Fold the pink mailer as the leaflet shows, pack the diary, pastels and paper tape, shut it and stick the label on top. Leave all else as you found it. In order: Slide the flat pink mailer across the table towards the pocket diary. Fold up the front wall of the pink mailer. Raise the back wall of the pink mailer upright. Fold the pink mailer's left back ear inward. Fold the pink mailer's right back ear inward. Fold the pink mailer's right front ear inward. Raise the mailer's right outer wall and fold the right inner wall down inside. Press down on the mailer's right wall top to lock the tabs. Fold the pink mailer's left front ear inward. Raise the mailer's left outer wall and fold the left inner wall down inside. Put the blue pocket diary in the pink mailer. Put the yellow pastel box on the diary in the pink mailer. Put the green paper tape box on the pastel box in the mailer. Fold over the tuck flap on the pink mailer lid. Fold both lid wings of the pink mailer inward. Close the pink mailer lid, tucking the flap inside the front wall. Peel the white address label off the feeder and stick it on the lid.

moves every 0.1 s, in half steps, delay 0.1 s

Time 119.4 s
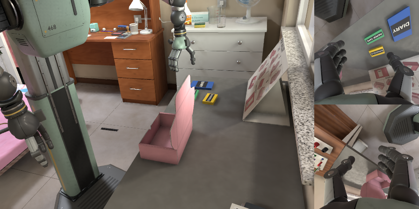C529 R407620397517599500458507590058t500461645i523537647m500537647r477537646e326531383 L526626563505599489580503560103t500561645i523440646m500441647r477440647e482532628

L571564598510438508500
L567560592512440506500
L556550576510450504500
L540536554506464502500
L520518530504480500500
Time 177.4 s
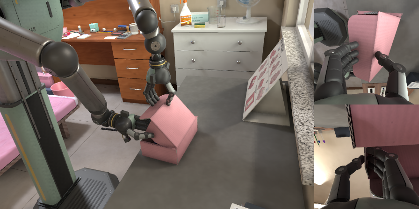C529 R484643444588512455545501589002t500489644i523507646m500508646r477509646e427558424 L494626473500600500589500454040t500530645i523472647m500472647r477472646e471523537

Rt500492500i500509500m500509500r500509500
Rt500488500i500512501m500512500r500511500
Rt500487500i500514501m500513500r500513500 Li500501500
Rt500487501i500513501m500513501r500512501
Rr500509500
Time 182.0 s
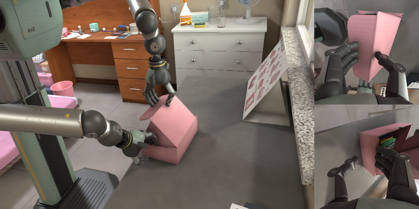C529 R480654435538575554532435569040t500471645i523531647m500528646r477528646e382576387 L494627473503600499589497455040t500530645i523472647m500472647r477472646e472524540

L492524504490498482500
Ri500494499 L498522502490498484500i500500501
Ri500493499 L502520500490500484500m500502500
L504520500490500482500
L502522500492500482500
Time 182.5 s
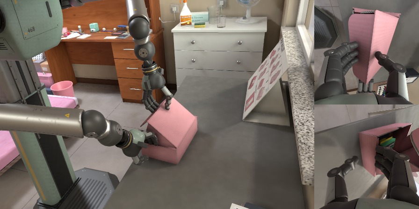C529 R480654435538575554532435569040t500471645i523530647m500528646r477528646e382576388 L493632473517598491588481457040t500530645i523471647m500471647r477472646e473526544

Ri500493499 L502522500492500482500i500501500
L500522502490500482500
Ri500492499 L498522504490500484500r500501501
R498506502496500500500 L496522504492500486500m500502499
L494520504492500486500i500501500
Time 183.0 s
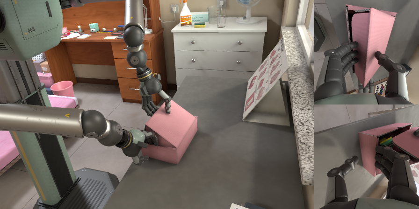C529 R480654435538575554532435569040t500471645i523529646m500528646r477528646e382576388 L494638473532593484584464459040t500529645i523472647m500472647r477472646e474530547

Ri500491500 L494520504492500486500
L494520506494498488500e498512496
L492520506496498490500i500502500
Ri500491499 L492518506496500492500m500501500
L492516506496500494500
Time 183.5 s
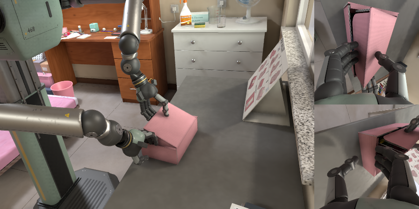C529 R480654435538575554531435569040t500471645i523529647m500528646r477528646e382577387 L491643474543588479579453461040t500530645i523472647m500472646r477472647e474534548

Ri500490498 L494510504498500496500m500501501
hold
Ri500490498 Lr500501499
Ri500490498 Lt500497499
R496504500t500499500i500491498m500501500r500501500 L500500502500500502500t500496499
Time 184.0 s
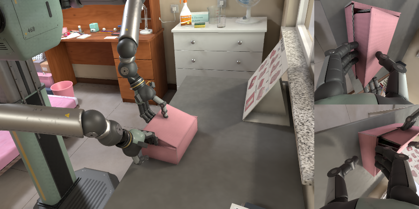C529 R480654435538575554531434569040t500471645i523529647m500528646r477528646e382577387 L490645475545587478578450462041t500532645i523472647m500472647r477472647e474535548

R494488496 L500502504504500512500
R492468490 L500502506510500522500i500502499
R492452486i500496499 L496504506514500528500t500495499
R490450482498502500500i500505501 L494504506516500530500t500496500i500499500
R488458466496512504500i500507501 L494506506514500528500t500496500m500499499
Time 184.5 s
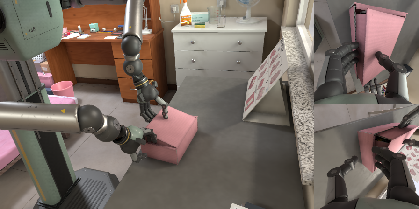C529 R479648433538576553532436570041t500470645i523521645m500529646r477529646e380574385 L490646475532593484584464459040t500530645i523474646m500473647r477473646e474534547

R490462448494526510500i500507501 L496508506512500526500t500496500
R490466426490544516500 L496508506510500524500m500499500
R491468410488558516500 L496508504510500520500
R491472398488572514500 L498508502508500516500
R491474388488582510500 L498508502506500512500
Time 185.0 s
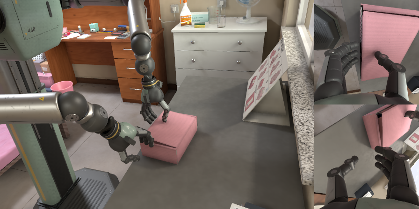C529 R476639415544583535559444559041t500470645i523528646m500529646r477529646e372568379 L489648476510599495589489456039t500529645i523472647m500472647r477473646e472536542

R493474380490590502500e470480484 L498512502506500510500
R495476380492592492500 L498516504504500510500
R497480380494592482500 L498514504504500508500
R497482382494592474500 L498510504t500499500
R497484388496584466500
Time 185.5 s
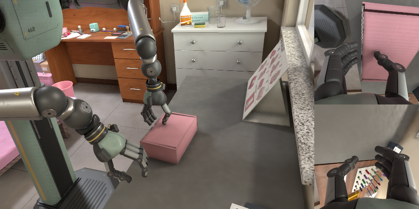C529 R475633382554583487584445500041t500470645i523528646m500529646r477529646e362564375 L489650476501600499590499456037t500527645i523472647m500472647r477473646e471538537

R499486402496570464500 L496504504
R498490422498554468500 L496478504t500501501
R498492446498538474500 L498448504
R498494472498520484500 L502428502500500502500t500501500
R496496494 L498432504t500501500
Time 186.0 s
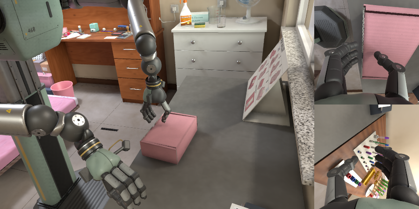C529 R475629356557566451551425458041t500470645i523528646m500529646r477529646e356567375 L489645476500600500590500456038t500528645i523472647m500472647r477473646e471535538

L498456504t500501500
R500498504
hold
hold
hold
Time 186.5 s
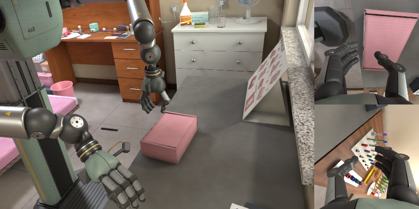C529 R475629354557565450548424457041t500470645i523528646m500529646r477529646e355567375 L489636476499600500590500456039t500529645i523472647m500472647r477473646e472529540

L498498502
R498496506
L500498504
hold
R500498504
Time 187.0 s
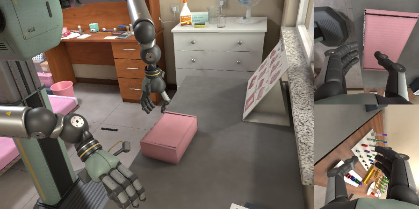C529 R475629355557564450548424457041t500470645i523528646m500529646r477529646e355567376 L489636476499600500590501456039t500529645i523472647m500472647r477473646e472529540

hold
hold
B503499504
B513496516
B525492531
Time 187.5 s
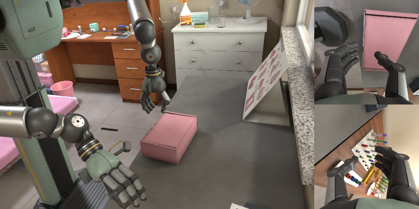C529 R476629355558564450548424457041t500470645i523528646m500529646r477529646e357567375 L489636476500600500590500456039t500529645i523472647m500472647r477473646e472529540

B535489542
B539488547
B538488545
B531490538
B518495523
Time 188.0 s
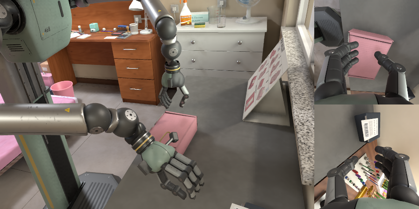C529 R515630365564565459555424465041t500470645i523528646m500529646r477529646e393568367 L510636486499600500595501470039t500529645i523472647m500472647r477473646e483530547

hold
hold
hold
hold
R506504500500500500500
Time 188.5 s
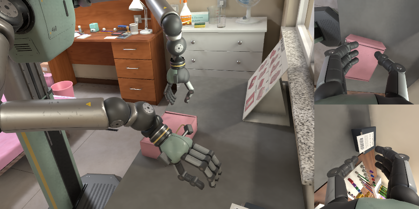C529 R523628369566564461555423468041t500470645i523528646m500529646r477529646e402567366 L513635491500600500597500474039t500529645i523472647m500472647r477473646e485529551

hold
hold
hold
hold
hold
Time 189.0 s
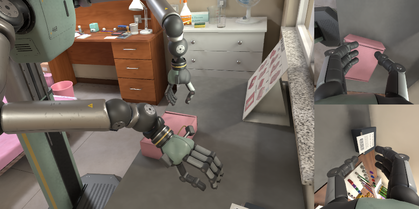C529 R524629369566564462555423467041t500470645i523528646m500529646r477529646e403567366 L514636490499600500597501474039t500529645i523472647m500472647r477473646e485529550

R504520500494500488500t500503500i500498500m500498500r500498500
R510542498486498476500t500506500i500494500m500494500r500494500
R508554496482498470500t500510500i500491500m500491500r500491500
R506552494480500466500t500501500i500500501m500500501r500499500
R508554494480500464500t500506499i500498500m500498500r500498500
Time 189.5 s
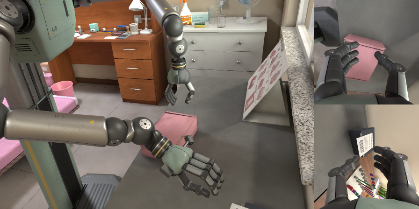C529 R526636368575552458544414474032t500474645i523524646m500524646r477524646e402571368 L514636490499600500597501474039t500529645i523472647m500472647r477473646e485530550

R512554494478500464500t500502500i500499500m500499500r500499500
R514546494480500468500t500505500i500494500m500494500r500495500
R516532494484498474500
R520520490488500480500t500501500i500499500m500498500r500499500
R524512488492500486500t500507498i500497499m500497499r500497499
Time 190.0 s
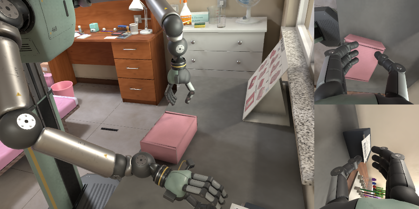C529 R530649365585521452518402490023t500479645i523519647m500520647r477520647e410588383 L514636491499600500597500474039t500529645i523472647m500472647r477473646e485529550

R524506488494500490500t500501500i500499500m500498500r500499500
R522504488496500494500t500503499i500498499m500498499
R514502494498500496500t500506498i500496499m500496499r500497499
R504498498t500499500i500499500m500499500r500499500
Rt500498501
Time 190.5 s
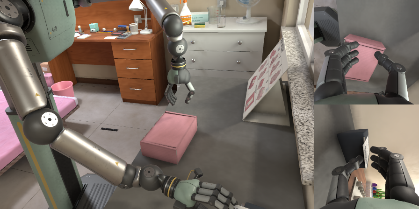C529 R536652362587510451509401495014t500485643i523516646m500516646r477517646e417593394 L514636491499600500597501474039t500529645i523472647m500472647r477473646e485529550

Ri500502501m500502501
hold
R500500500i500501500m500501500
R500506500
R500504500
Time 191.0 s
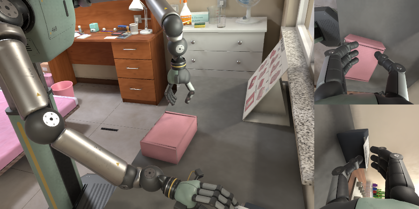C529 R536652362587510451509401495018t500482645i523517647m500517647r477518646e418593394 L514636490499600500597500474039t500529645i523472647m500472647r477473646e485529550

R498500502
hold
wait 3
Rt500508500i500496500m500495500r500495500
Rt500510499m500491497
Rt500510498m500491496
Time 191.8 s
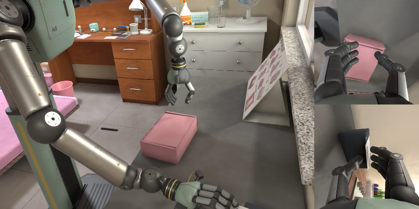C529 R536653361587510451509401495016t500483645i523517646m500517646r477517646e418594395 L514636491499600500597501474039t500529645i523472647m500472647r477473646e485529550

Rt500509497i500498500m500491496
Rt500506498m500491496
Rm500492496
Rt500507498m500491496
Rt500510497m500492496
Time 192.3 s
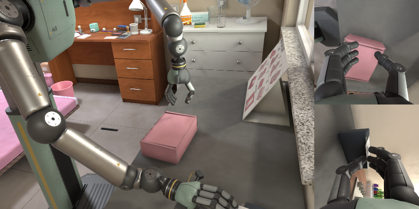C529 R536653361587510451509401495000t500492643i523513646m500508643r477513646e418594395 L514636491499600500597501474039t500529645i523472647m500472647r477473646e485529550

hold
Rt500510497
Rt500510496
hold
hold
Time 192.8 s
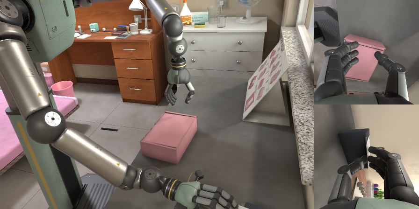C529 R536653361587511451509401495000t500496644i523513646m500509643r477513646e418594395 L514636491499600500597501474039t500529645i523472647m500472647r477473646e485529550

hold
R500496502
R500496500
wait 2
R494486504t500499498e500490486 Lt500496500i500503500m500504500r500503501
R488474508500500502500t500497498 Lt500493500i500507500m500508500r500506501
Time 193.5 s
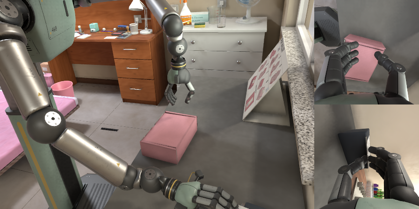C529 R536652361587511451509401495000t500496644i523513646m500509643r477513646e418594395 L514636491499600500597500474039t500529645i523472647m500472647r477473646e485529550

R480466512502500504500t500497497 Lt500490500i500510500m500510500r500509500
R476460514t500500496 Lt500489500i500512500m500512500r500511500
R476454514500500502500t500504497 Lt500497499i500502499m500502499r500503499
R476448514500500504500t500509497 Lt500488496i500506498m500506498r500507498
R472436516502500504500 Lt500498500i500502500m500503500r500502500
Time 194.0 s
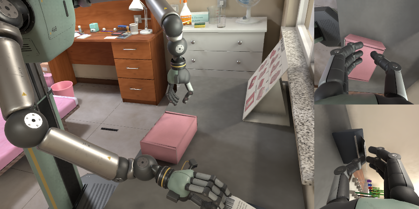C529 R531643364586514451512401494000t500491642i523513646m500505641r477513646e412588384 L514636491500600500597500474017t500519645i523483646m500483646r477482646e485530550

R468428520502500504500 Lt500498499i500501500m500501500r500501500
R462438524502500502500e474462462 Lt500490497i500505499m500506499r500505499
R458456528502500502500m500493497 Lt500500501i500501500m500501500r500502500
R456478542 L498498500498502500500t500498500i500501500m500502500
R456494562500498502500 L500500496496504500500t500492497i500505499m500505499r500505499
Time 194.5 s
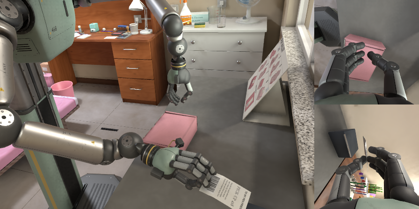C529 R522628370586518451515402491000t500493642i523513646m500507642r477513646e403578372 L514636490499600500596500474006t500511643i523487646m500488646r477487646e485529550

R455500584 L500500488490506500500t500503502i500498501m500499501r500499501
R455498600 L500502480486508500500t500504502i500500501r500499501
R453498620500498500500 L500502474482512502500m500497501r500498501
R455500632e492576568 L500502470478514502500
R455502640500498500500e469600598 L502502470478514500500
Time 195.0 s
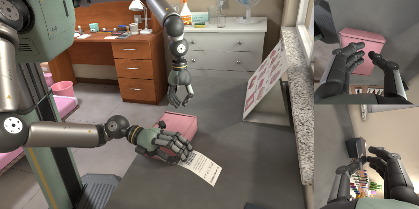C529 R510628397586519454517402491000t500493642i523513646m500507642r477513646e401586378 L515636485498599488594498466008t500514645i523487646m500487647r477487647e485531552

R455500646500498500500e447610624 L500502472480514498500
R455498646e435602644 L498500476482512498500
R459498642498498500500e427584658 L498500484486508500500
R463498636e427562660 L500500492
R465500628500498500500e431540656
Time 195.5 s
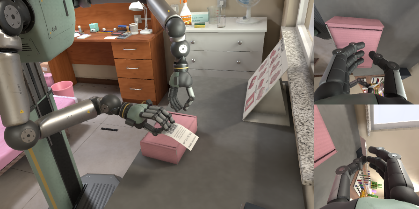C529 R498629435587521455518402491000t500493642i523513646m500507642r477513646e387612412 L515637478496596473590492457010t500515645i523487646m500487647r477487647e485534556

R471500614e439518642
R473500602500498498500e447504624
R479500580e467496586 L498498502500500498500
R482498558500498500500e480494558
R490498530e488496530
